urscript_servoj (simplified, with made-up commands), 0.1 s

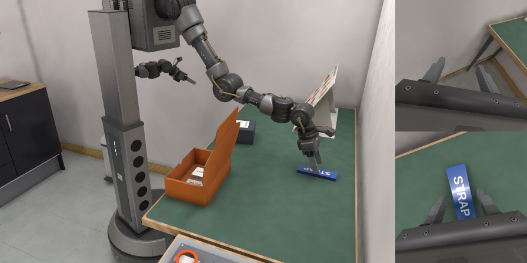R joints 9 29 76 55 -2 -64 -5, 219 -844 860, 12 -35 -93, -95 -31 0, 65. L joints -11 12 -33 116 20 -45 0, 454 126 950, 79 -21 -57, -26 -97 0, 67. Torso joints 934. Base. Camera -760 -1249 1476, 61 67 -43, 73 -68 -3
right: servoj([0.1552, 0.5125, 1.3280, 0.9561, -0.0272, -1.1101, -0.0880])
right: rq_move(105)
left: servoj([-0.1916, 0.2153, -0.5805, 2.0163, 0.3505, -0.7921, 0.0078])
left: rq_move(100)
set_torso([0.934])
set_base([0.000, 0.000, 0.0000])

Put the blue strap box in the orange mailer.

right: servoj([0.1575, 0.5283, 1.3275, 0.8668, -0.0296, -1.0366, -0.0906])
right: rq_move(111)
set_base([0.000, 0.000, -0.0001])
